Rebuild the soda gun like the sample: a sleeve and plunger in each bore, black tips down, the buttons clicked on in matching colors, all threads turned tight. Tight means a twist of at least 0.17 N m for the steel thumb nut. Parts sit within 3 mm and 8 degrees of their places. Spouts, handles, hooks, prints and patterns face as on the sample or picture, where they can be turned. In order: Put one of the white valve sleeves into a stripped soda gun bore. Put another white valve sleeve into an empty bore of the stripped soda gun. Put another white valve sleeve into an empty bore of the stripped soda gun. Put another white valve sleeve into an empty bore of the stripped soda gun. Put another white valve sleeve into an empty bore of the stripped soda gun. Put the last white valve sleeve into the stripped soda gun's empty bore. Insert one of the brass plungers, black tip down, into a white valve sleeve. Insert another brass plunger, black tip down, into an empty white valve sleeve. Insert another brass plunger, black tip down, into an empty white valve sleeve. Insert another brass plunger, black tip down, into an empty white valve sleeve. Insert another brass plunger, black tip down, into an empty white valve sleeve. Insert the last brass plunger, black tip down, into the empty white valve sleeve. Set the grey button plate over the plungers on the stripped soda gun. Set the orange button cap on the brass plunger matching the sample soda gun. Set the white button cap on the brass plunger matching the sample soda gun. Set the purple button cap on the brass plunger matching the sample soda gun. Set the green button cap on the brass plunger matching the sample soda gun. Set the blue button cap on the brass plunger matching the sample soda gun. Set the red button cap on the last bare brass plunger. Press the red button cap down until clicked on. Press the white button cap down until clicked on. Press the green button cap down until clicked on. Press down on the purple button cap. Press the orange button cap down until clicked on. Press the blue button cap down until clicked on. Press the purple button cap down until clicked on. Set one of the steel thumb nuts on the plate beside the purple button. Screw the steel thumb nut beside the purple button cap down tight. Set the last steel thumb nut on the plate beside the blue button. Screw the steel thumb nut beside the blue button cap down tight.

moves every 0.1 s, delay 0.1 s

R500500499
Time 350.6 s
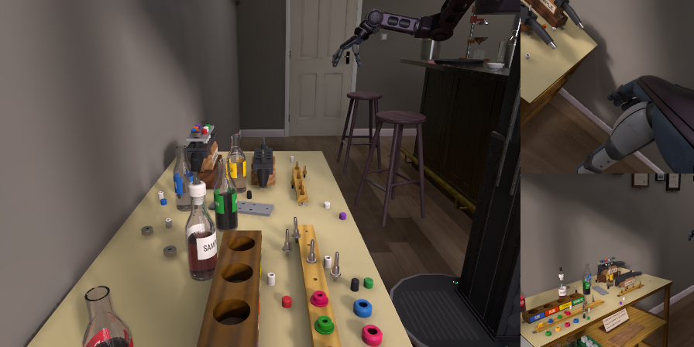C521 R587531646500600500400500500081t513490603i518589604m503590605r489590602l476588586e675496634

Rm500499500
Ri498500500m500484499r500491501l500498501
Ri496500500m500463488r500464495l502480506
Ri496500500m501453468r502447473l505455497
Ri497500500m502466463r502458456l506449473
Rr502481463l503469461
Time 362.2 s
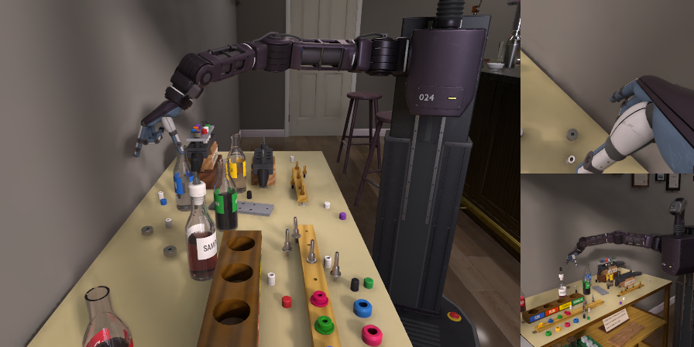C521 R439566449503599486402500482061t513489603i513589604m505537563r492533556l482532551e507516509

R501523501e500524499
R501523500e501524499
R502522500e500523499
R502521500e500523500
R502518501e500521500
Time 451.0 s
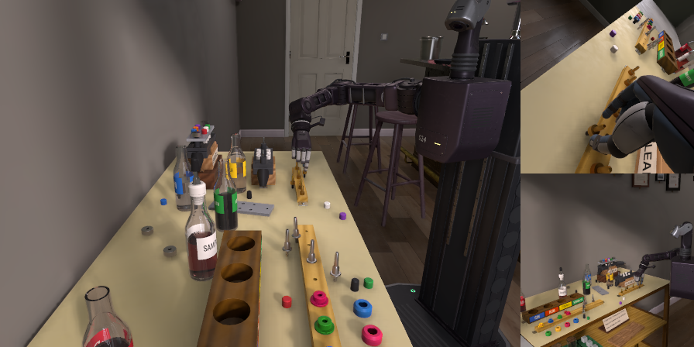C521 R534606537500600500498500400015t512520604i512559605m505536562r492534556l482533550e575555609

R500507500t500504500i500495500
hold
R501502499t500504500i500494500
Rt500504500i500494500
Ri501494500
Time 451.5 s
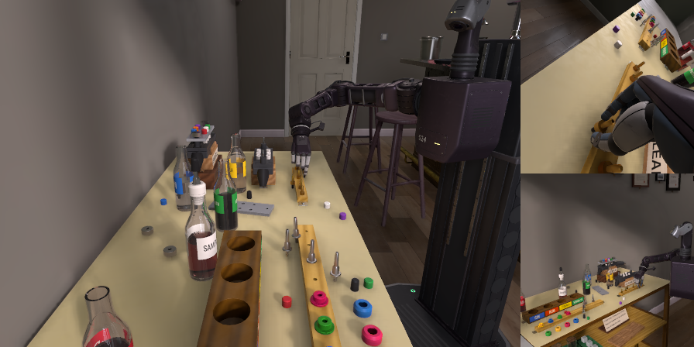C521 R534609538500600500498500400008t512524604i513553606m505537562r492534556l482533550e575556609

Rt500504500i501494500
Rt501500500i500497500
Rt501505499i501494498m500500499r500500499l500500499
Rt501511497i502489496m500500497r500500497l500500498
Rt501514495i502487494
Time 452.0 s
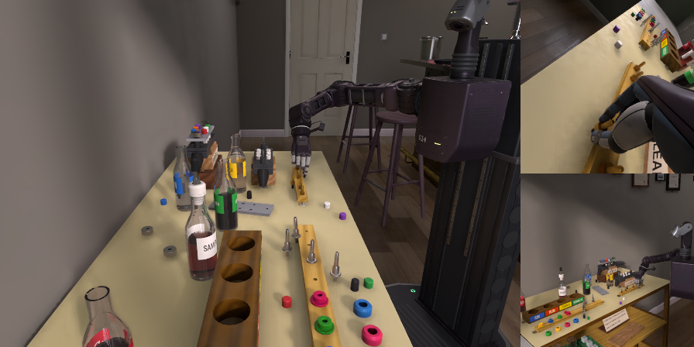C521 R534609537500600500498500400004t513526605i513548606m505537562r492534555l482533550e575556609

Rt501514495i502488495m500500497r500500498l501500498
Rt501515495i502487495m500500497r500500498l501500498
Rr500500498
Rm500500497r500500498l500500498
hold
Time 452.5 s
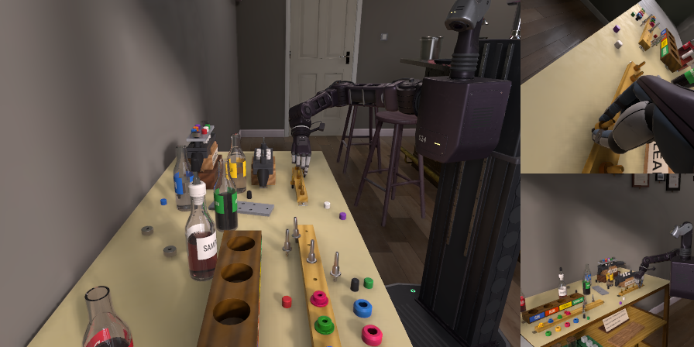C521 R534609537500600500498500400003t512527604i513548605m505537557r492534551l483533547e575556609

Rm500500498r500500498l500500498
Rm500500498r500500498
R500498499
R500490499
R500482500t502514496m500501498r500501499l500501499
R495480501500504500500
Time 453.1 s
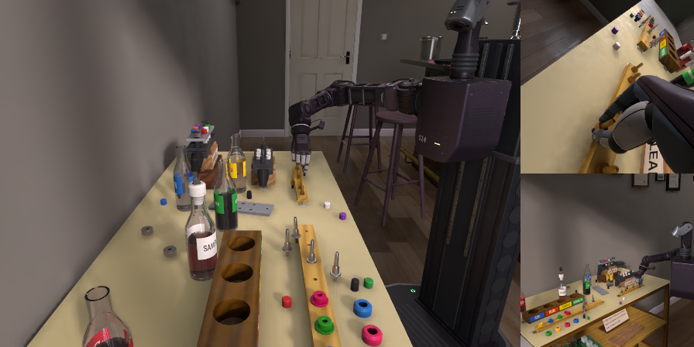C521 R533606538500600500498500400003t512527604i513549605m505537554r492534549l482533544e575555609

R487483501500509500500
R479481502500514500500
R474477503500518500500r499501499l500501499
R472475503500519500500
R472474503500519500500e493491496
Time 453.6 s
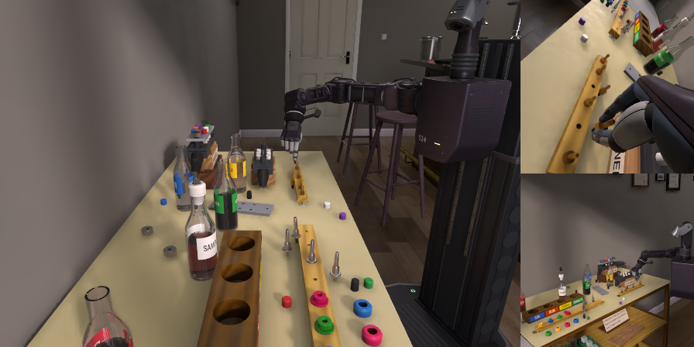C521 R522594539501600500472500404003t513527604i513549606m505538553r491535547l482535543e573553608

R472475504500519500500
R472476504501519501500
R470478504501519501500
R471481503500518500500
R479493502500514500500
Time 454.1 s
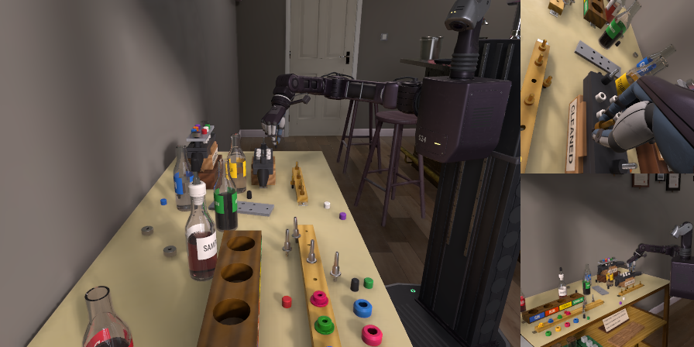C521 R506583542501600500441500419003t513528604i513549606m505538553r491535547l482535543e568549604

R488505501500509501500
R496507500500504501500
hold
hold
hold
R501500499500500501500t503520492i504480491r500501500
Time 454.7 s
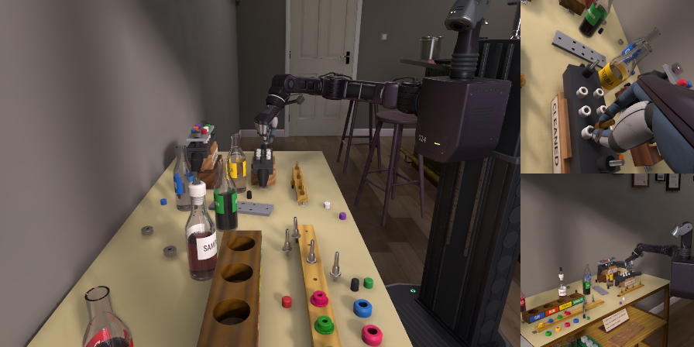C521 R503584542500600499434500424003t513528604i513549606m505538553r491535547l482535543e567549603

R501501498499500501500t504524490i505476488
R501503498t504525489i505475488
R501505499
R501506500
R501507500
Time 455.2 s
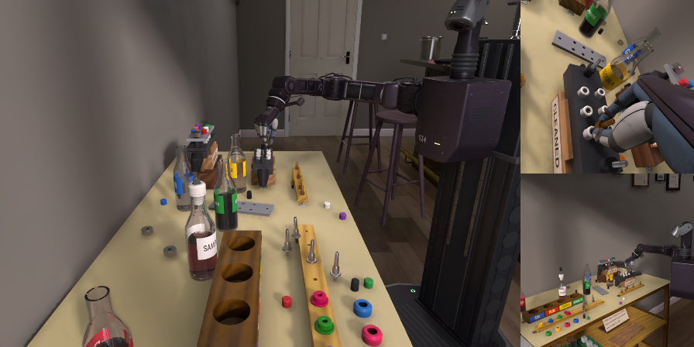C521 R503586542499600499434499424002t513528604i513548606m505538553r491536547l482535543e568550603

R501508500
R501509500
R500509500
R500509499
R501506499
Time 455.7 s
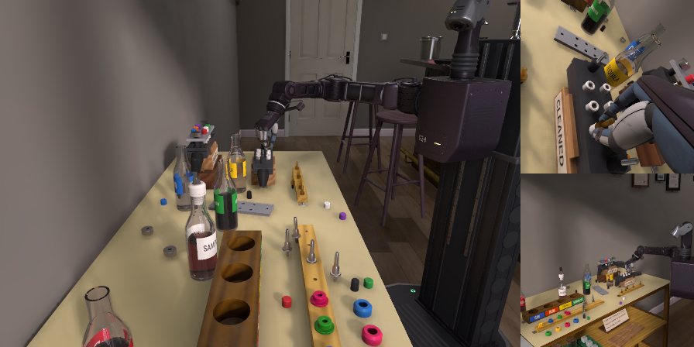C521 R503590542499600498434498424002t513528604i513548606m505538553r491536547l482535543e568551604

R501505499500500500500
hold
hold
R500502499t501512496i502487495
R500499499t500499500i500499500
Rt500498500i500502500
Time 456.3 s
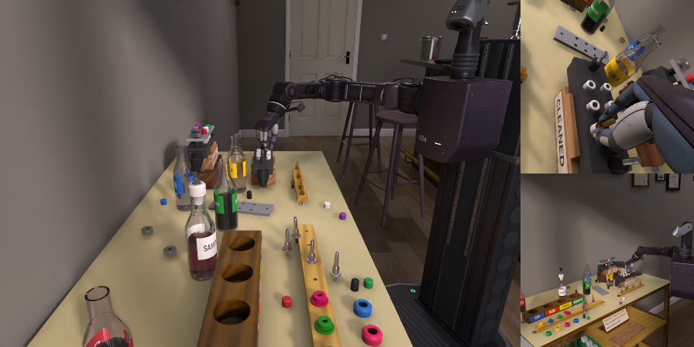C521 R503590542499600498434498425003t513528604i513549606m505538553r491536547l482535543e568551604

R501500499t500497500i499504500
Rt500495500i499508500m500500502r500500501l500500501
Rt500494500i499507499m500497504r500499504l501498502
Rt500498500i500504499m500499504r500499503l500498504
R501497499i500501500m500500506r500499505l500499503
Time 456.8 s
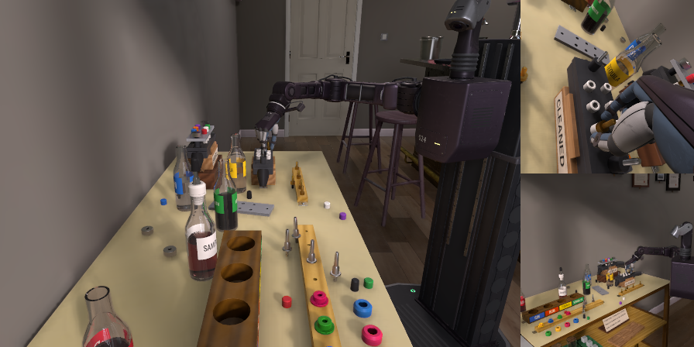C521 R503590542499600498434498424013t513521604i512556605m505536555r491535550l482534544e568551604

R501485499m500500505r500499504
R501474499t500499500i500502500m500500504r500499504l500501503
R502473498500503500500t500498500i500501500r500500502e501487499
R506481496500507500500m500500502l500500501
R514492491500511500500r500500501l501500501
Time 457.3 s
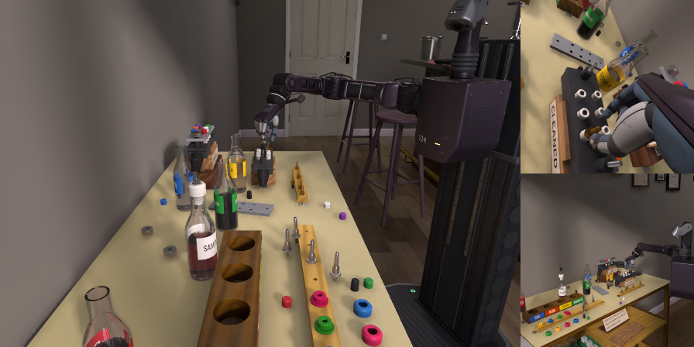C521 R503581541499600498432498427014t513520604i513559605m505536561r491534555l481534549e568547604

R522502485501515500500
R525510483501518500500
R524514483500518499500l500499501
R523517484500518499500
R522517484500518500500
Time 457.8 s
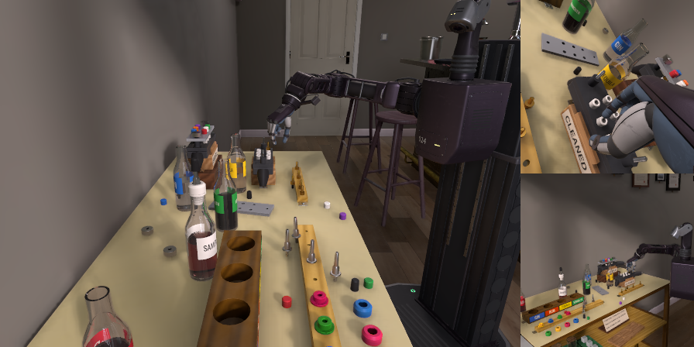C521 R514584534499600499414499449015t513520604i512559606m506536562r492534556l482533550e569548604

R522518484500518500500
R521519485500518499500
R519521486500518499500e486501486
R517522487500517499500e485497484
R512520491500513500500e488494486
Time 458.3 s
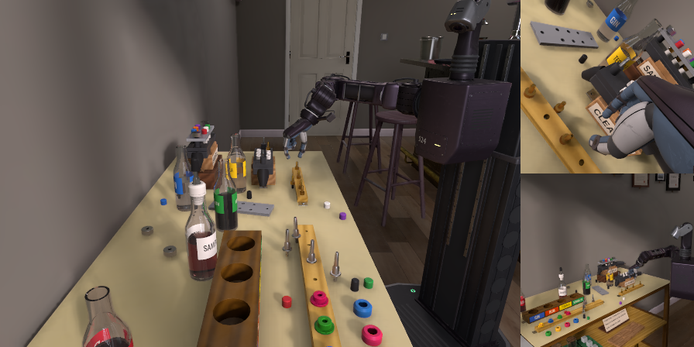C521 R525595527499600500402499480015t513520604i512559606m506536562r492534556l482533550e562548598

R506517496500508500500e493495491
R502509499500504500500
hold
hold
hold
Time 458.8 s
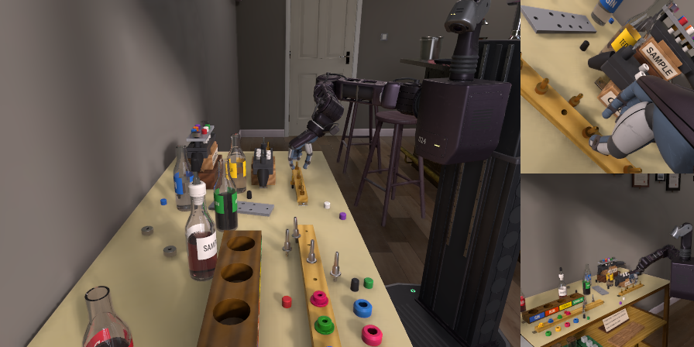C521 R527601525499600500400499491015t513520604i512559606m506536562r492534556l482533550e560547595

R500506499e499497498
R501513499500499499500e499497499
R501515499e499499499
R501513499e499501499
R501509499e498499496
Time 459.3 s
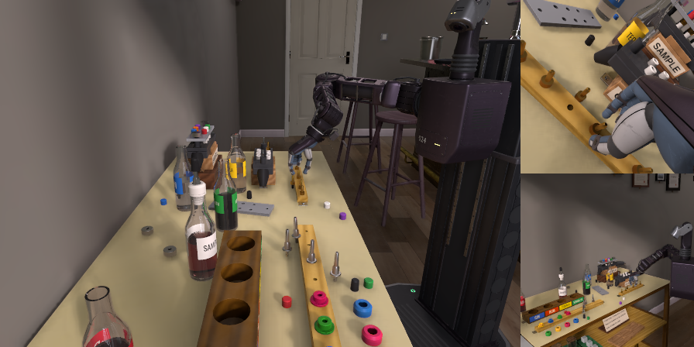C521 R527606525500600500401500490015t513520604i512559606m506536562r492534556l482533550e559547594

R501506499t500504500i500494500e499498499
R500504500
R500502500t500504500i501494500
Rt500504500i501494500
R501500499i500497500
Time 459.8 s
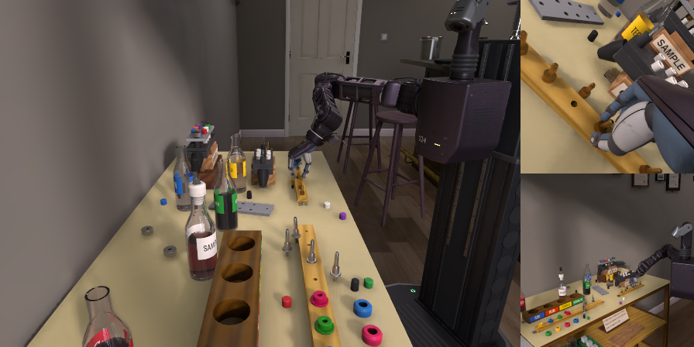C521 R527608525500600500401500490007t513525604i513553606m506536562r492534556l482533550e559546593

Rt500503500i500499499
Rt500504500
Rt500504500
Rt500504500
Rt500505500i500499500
Rt500506500
Rt500507500
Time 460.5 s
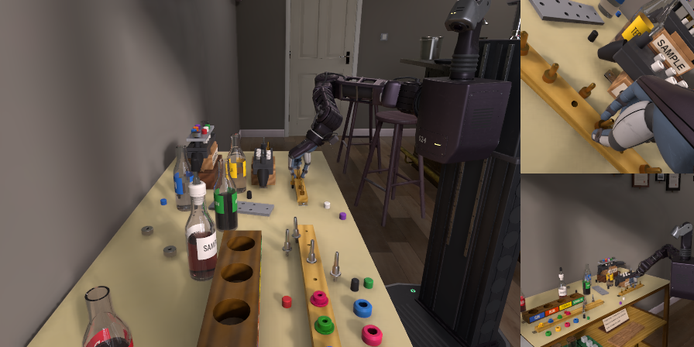C521 R527608525500600500401500490005t513528605i513554606m506536563r492534556l482533550e559546593

Rt500508499
Rt501507498i501494499
Rt501512496i502490497m500500498r500500498l500500499
Rt501513495i502488496m500500497l501500498
Rt501516494i501488496r500500497
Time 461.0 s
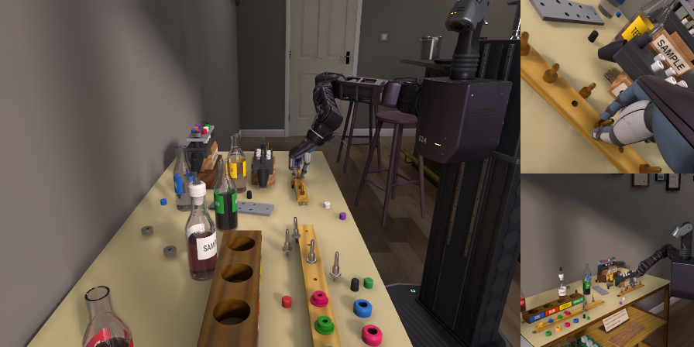C521 R528608525501600500401501490002t513529606i513552605m506536561r492534555l482533550e559546593

R500500500t501517494i501488496m500500497l501500498
R500491500t502518494i502487496r500500498l501500498e501490499
R499482499m500500497r500500498e502483500
R498476499i502485495r500500498l500500498e503483500
R496474501
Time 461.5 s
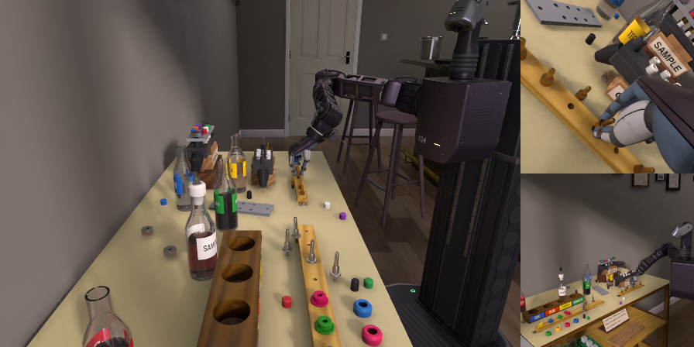C521 R527603525500600500401500490000t512532605i513553606m506536557r492534552l483533547e559541594

R486470505500499500500m500500497r500500498l500500498
R476468508501498500500
R469469510501498500500r500501498l500501498
R466471511500498500500
R465475512500498501500m500501499
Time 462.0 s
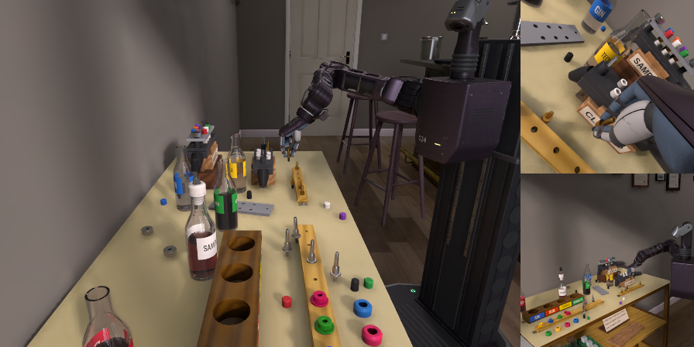C521 R516588529501600500401501487000t512532605i513553606m506536554r492534549l482534544e563536596

R466480513500498501500
R475493509m500501499r500501499l500501499
R486506504500499501500
R495508501
hold
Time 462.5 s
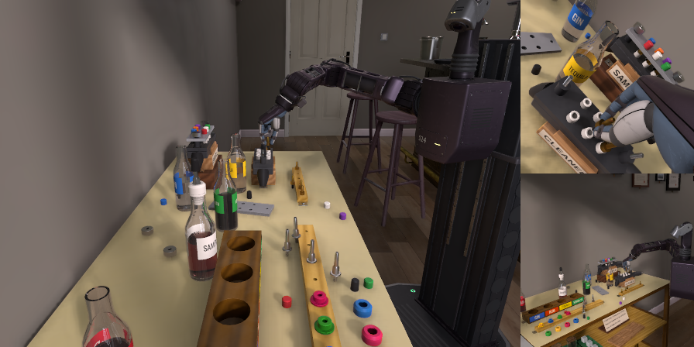C521 R503584534500600500401500484001t512532605i513553606m506538553r492535548l482535543e562536595

Rr499501499
hold
R502500500t502518493i503481493
R504500500500500502500t503525489i505474489
R506500501499500505500t503526488i505474488e506500506
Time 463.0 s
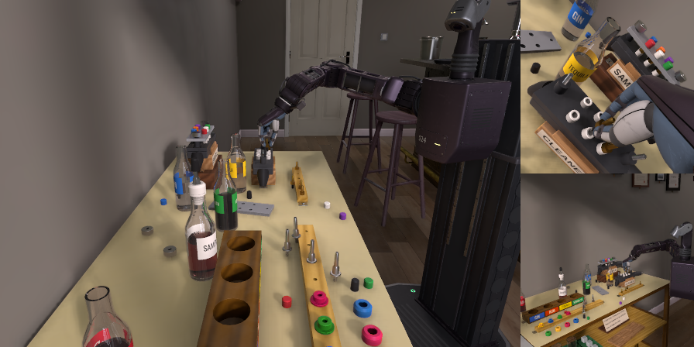C521 R503584534499600500401499484001t512532605i513552606m506538553r491536547l482535542e562536596

R505501500t503523490i504477490
R502503499t503516494i503484494
R500506499t503513495i501487495
R500508499
R501508499t504514495
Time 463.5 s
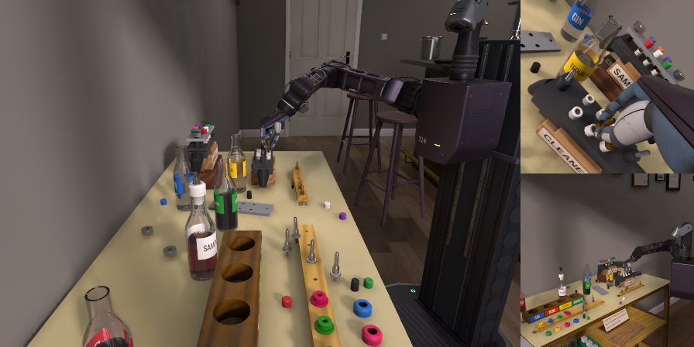C521 R504586534495600499401495484001t511531605i513552605m506538553r491536547l482535542e563537597

R501508499i502487496
R501509499
R501509499t503517494i502485495
R501506499t503519493i503482493
Rt504521492i504479492
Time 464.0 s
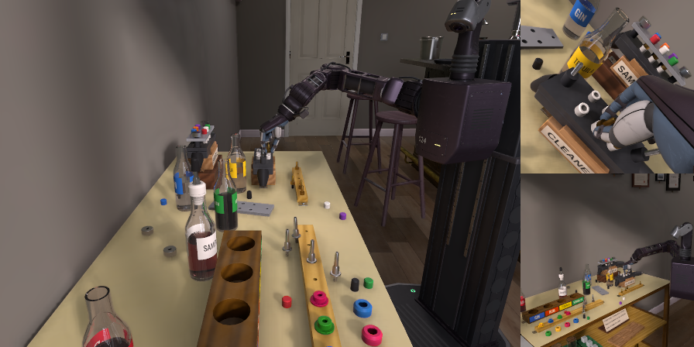C521 R504589534495600499401495484000t512532605i513552606m506538553r491536547l482535542e563538597

Rt504522491i504477490
Rt505524489i505475488
R500504500t505525488i505473487
hold
Rt503520492i503480492
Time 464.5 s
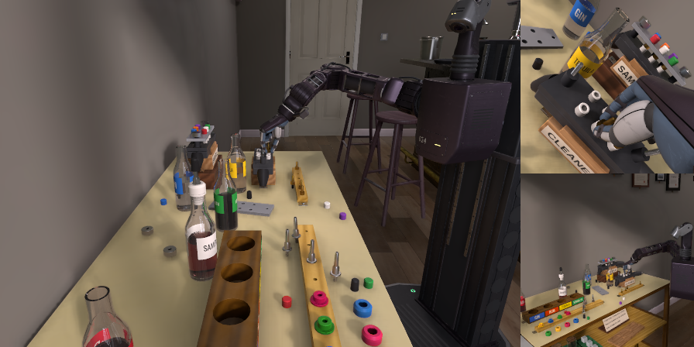C521 R504589534495600499401495484000t513532605i513552605m506538553r491536547l482535542e563538597

R499501500t501507498i502493498
R499499500t500499500i501501500
Rt500497500i501503500
Rt500496500i500505500
Rt500491499i499507500m500499504r500499504l500499503
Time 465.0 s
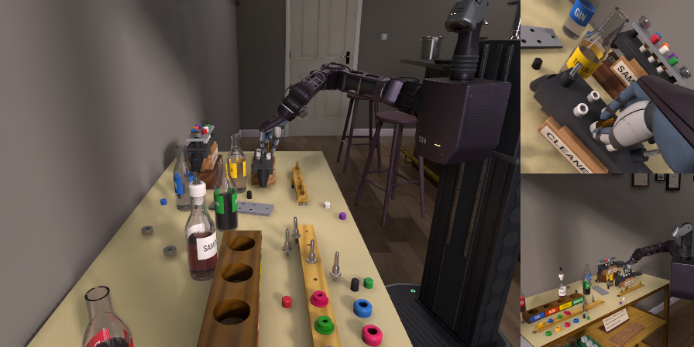C521 R503589534496600499401496484006t513528605i514555605m506538553r491536547l482535542e563538597

Ri499502500m500498506r500499503
Rt500496500i499499500m500499506r500499506l501499505
R501496499m499500505r500500503l500499502
R501484499t500501500m500500502r500500503l500500501
R502473500t500498500i500502500m500500502l500500501
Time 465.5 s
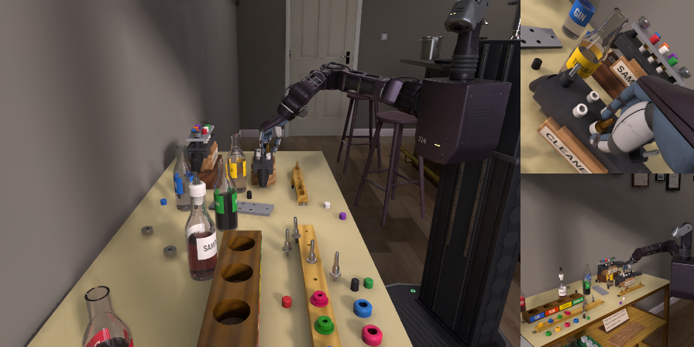C521 R503587534496600499401496484012t513522605i513557606m505536560r491535553l481533547e563537597

R506470502500501500500i500502500r500500502
R514475506500503499500
R530484514500505499500m500501501l501500501e518496517
R543497522500507499500r500499501l501500501
R547512524500507498500l500500501
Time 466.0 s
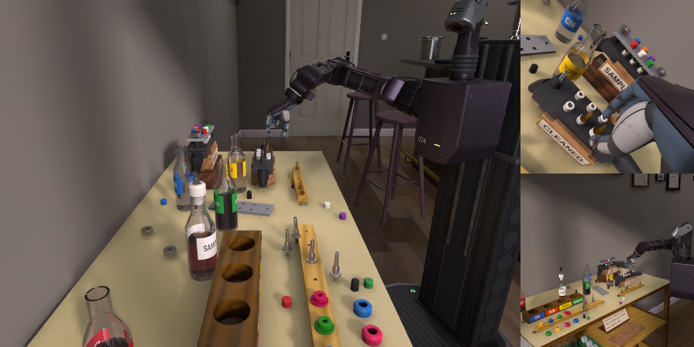C521 R515577540496600499400496491015t512520605i513559606m506537562r491534555l482533549e570535604

R542527521501507498500l500500501
R528542513501507498500
R515549506501507498500
R507542502500504498500
R503530500
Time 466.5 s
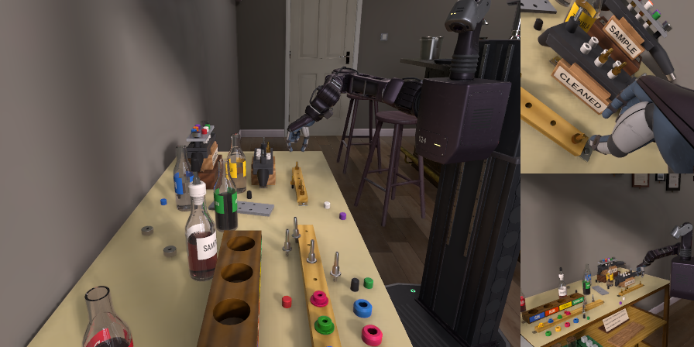C521 R528597547499600500400499502016t512520605i513559606m506537562r491534555l482533549e576545610

R501514500
R501504499
hold
hold
R500506499e499498499
R499513499
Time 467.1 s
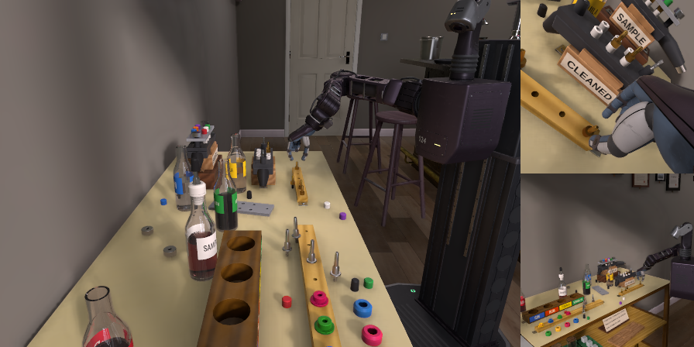C521 R528601547500600500400500502016t512520605i513559606m506537562r491534555l482533549e575546610

R499515499500501500500
R500514499
R501510499
R501507499t500506500i500494500
R501504500
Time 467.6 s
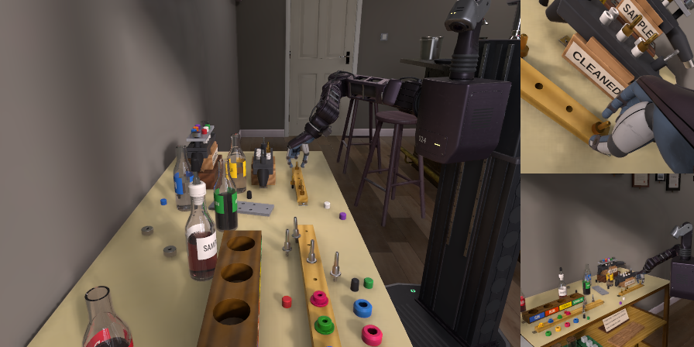C521 R528607547500600500400500503015t512520605i513559606m506537562r491534555l482533549e574547609

R500502500t500506500i500494500
Rt500505500i501493500
R501500499t500505500i500499500
Rt501504498i501495498
Rt501508497i502491496m500500498r500500498l501500499
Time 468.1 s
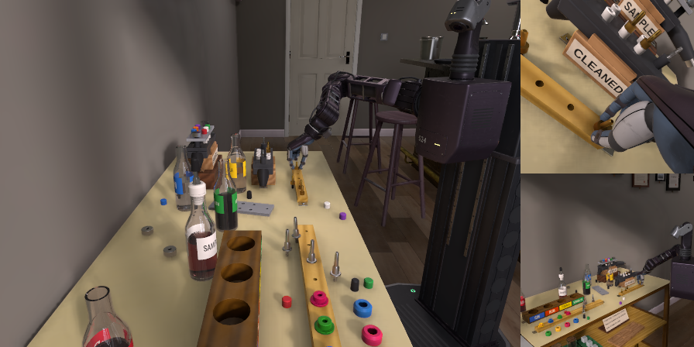C521 R528608547500600500400500503006t512527605i513554606m506537562r491534555l482533549e574547609

Rm500500497l501500498
Rr500500497
Ri501491498m500500497l500500498
Rt500506498i501490497r500500498
Ri501489497m500500497r500500498l500500498
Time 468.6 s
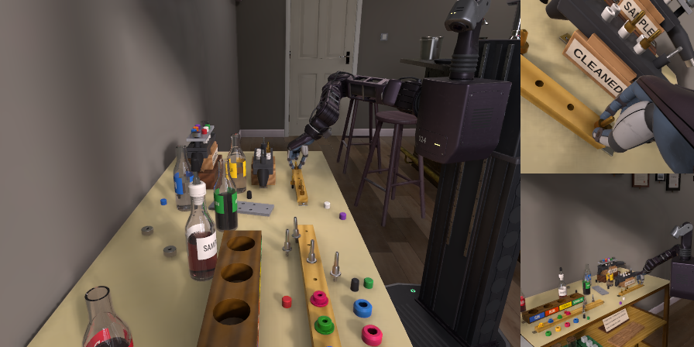C521 R528608547500600500400500503003t513529604i513553605m506537558r491534552l482533547e574547609

Rt501507498
Rt501508498i502487496m500500497r500501498l500501498
hold
Rt501510497i502485495m500500498r500501498
hold
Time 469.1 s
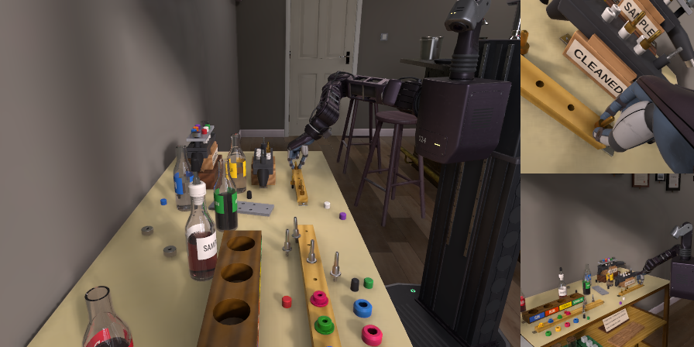C521 R528608547500600500400500503002t513529604i513551605m506537554r492535549l482534544e574547609

R501499499t501512496m500501498r500501498l500501499
R500491499
R500481499t501510497i502489497l500501499
R501474499t501506498i501493498r500501499
R500470499500499500500t501504499i501494499m500499501l501499500
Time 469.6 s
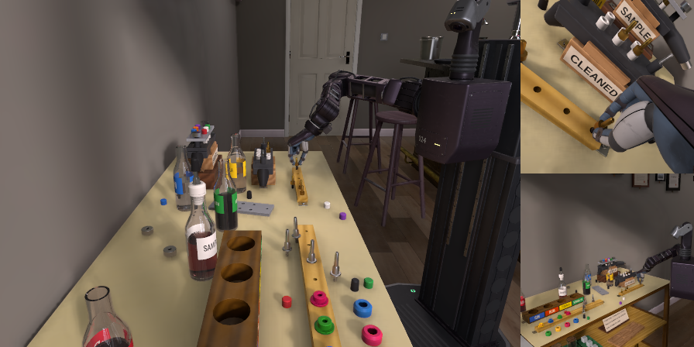C521 R528602547500600500400500503003t513529604i513551605m506538553r492536548l481536543e575546609

R498462497500497500500i501494498m500499502r500500501l501499501
R494456494501495500500
R486457487501494500500t500506498e492480491
R476464480500494500500e485473483
R468476473500495500500e478472475
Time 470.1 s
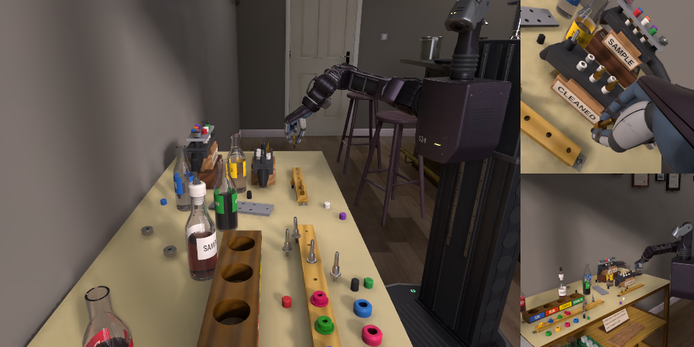C521 R522581542500600500400500495003t513528604i513551605m506537554r492536549l482535544e573536606

R464489470500495500500e474479469
R462499468500494500500m500500501
R464506470500494501500t501508498i501492498
R475513479500496501500t501509497i501491497m500500499r500500499
R488517489500498501500t501510497i502490497l500500499
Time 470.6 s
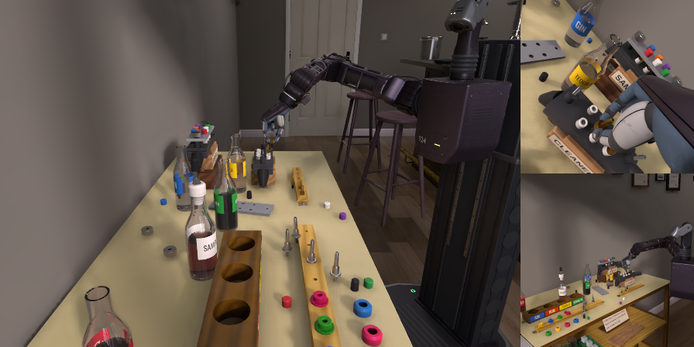C521 R504581527501600501401501485003t513529604i513551605m506537555r492536548l482535544e560530590

R497512496t501511496i502488496m500501498
R500504499t501507498i501493498r500501499
Rt500505499i500495499m499500500
Rm500499501r500500501l500500501
R502500499499500501500t500507498i501492498m500499502
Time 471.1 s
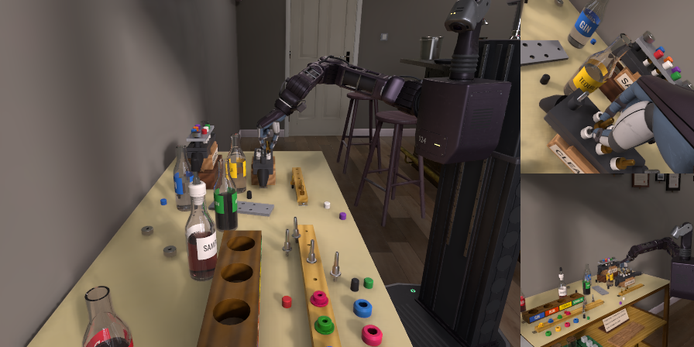C521 R502584527500600500401500485003t513528604i513551606m505537553r492536548l482535543e559532589

R502500500498500505500t501510496i502489496m500500501
R503500500497500508500t501511496m500501499r500500499l500500499
R503502500498500506500t501512496i502488496
R502504499
R501506499
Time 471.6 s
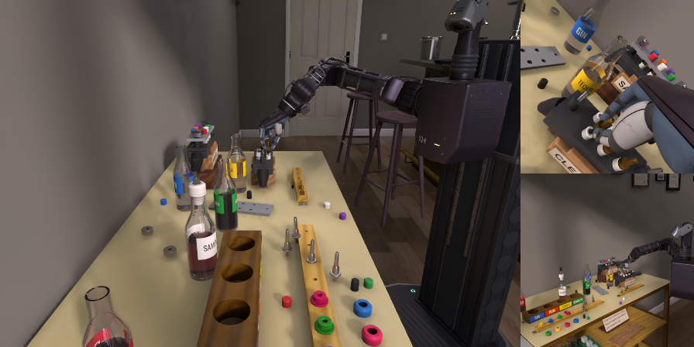C521 R503585527492600497402491485003t512529604i513550605m506538553r492536547l482535543e560534592

R501508500
R501509500
R501509500
R500509499t502514496i502486495l500501500
R500509499t503516494i503483493
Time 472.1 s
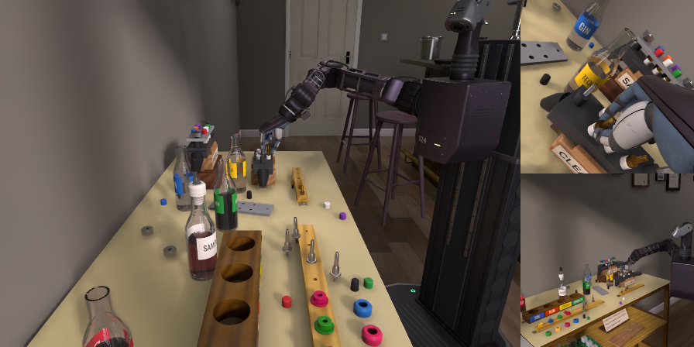C521 R503589527492600497402491485002t512529604i513550605m506538553r492536547l481535543e559536592

Rt503519493i504481492
Rt503521492i504479491
Rt503522491i501476489
Rt505523490i499476488
Rt507523490
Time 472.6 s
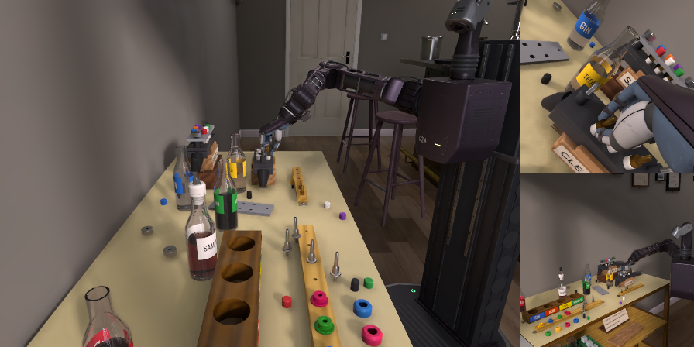C521 R503589526491600497402491485000t509531603i515550605m506538553r492536547l481535543e559536592

Rt506515494i502483493
R501501501t501504499i501496499
R501499501t500499500i500502500
Rt499496500i499503500
Rt500494500i500504500m500500501r500500501l500500501
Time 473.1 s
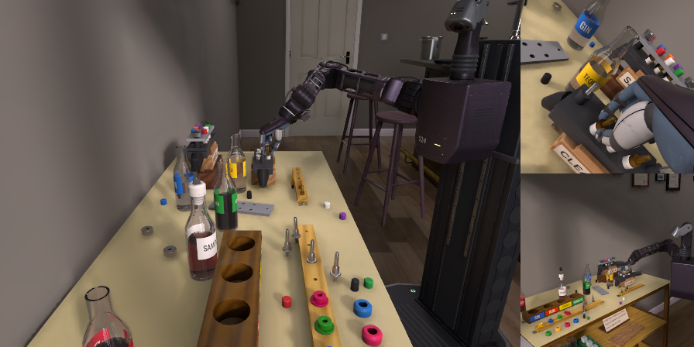C521 R503589527492600497402491485004t510529604i515553606m506538553r492536547l481535543e559536592

Rt502494500i499504499m500499504l501498502
Ri498503500m500498506r500498505l501497503
R501495499t502498501i498501500m500499506r500499503l500499503
R501483498m500500505l500500503
R502473498t501497501i499502500r500500502l500500502
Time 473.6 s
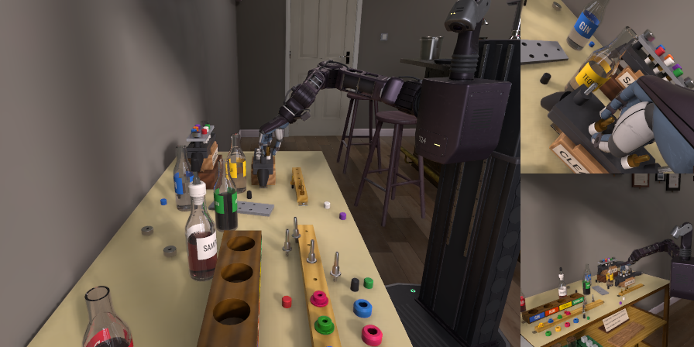C521 R503587527492600497402492485011t512523604i513556606m506536560r492535551l482533547e560535592

R506473494500501500500t501497500
R512483488500503499500l500500501
R523500477501505498500r500500502l500500501
R532515469501506497500l500500501e488487475
R534523466501506497500r500500502l501500501e486483468
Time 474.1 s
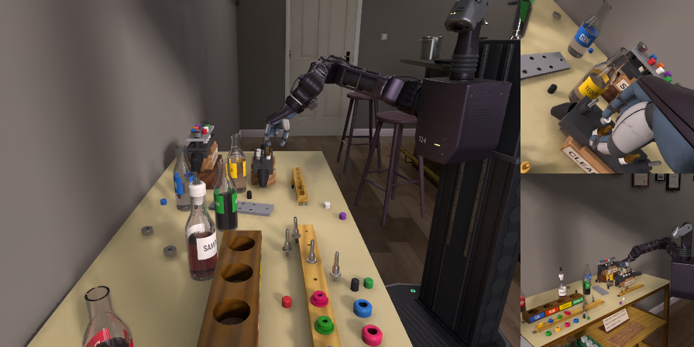C521 R512583518494600498401494491015t513520604i513559606m506537562r492534554l482533549e557530586

R533526468501506498500l501500501e486481461
R532530470501507497500e486484456
R528531474501507497500e488488455
R517527484500505498500e492495467
R508521493
